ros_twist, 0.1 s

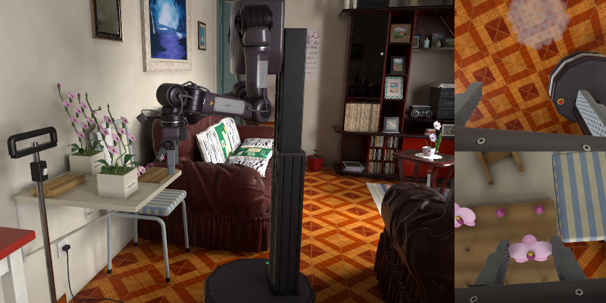R 479 -357 85, 48 -13 -87, -27 -96 0, 47. L 342 438 253, 0 0 -100, 0 -100 0, 110. Base. Camera 246 1493 542, -6 -97 -23, -100 6 0

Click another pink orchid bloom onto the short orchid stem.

right_twist: {linear: {x: 0.019, y: 0.158, z: 0.185}, angular: {x: 0.00, y: 0.00, z: 0.00}}
right_gripper: {position: 0.040}
left_twist: {linear: {x: 0.000, y: 0.000, z: 0.000}, angular: {x: 0.00, y: 0.00, z: 0.00}}
left_gripper: {position: 0.110}
cmd_vel: {linear: {x: 0.000, y: 0.000}, angular: {z: 0.00}}
